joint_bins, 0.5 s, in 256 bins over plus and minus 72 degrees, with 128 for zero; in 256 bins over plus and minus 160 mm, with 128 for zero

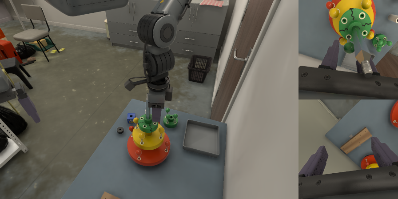R joints -28 129 11 126 -52 15 144, 376 -380 1149, 0 0 -100, 0 100 0, 94. L joints 101 -2 -129 92 -50 9 -132, 438 -8 999, 0 0 -100, -71 71 0, 38. Torso joints 573. Base. Camera 744 -276 1429, -59 45 -67, 61 79 -1

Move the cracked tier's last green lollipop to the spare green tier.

128 128 128 128 128 128 128 255 128 128 128 128 128 128 128 52 128 128 128 128
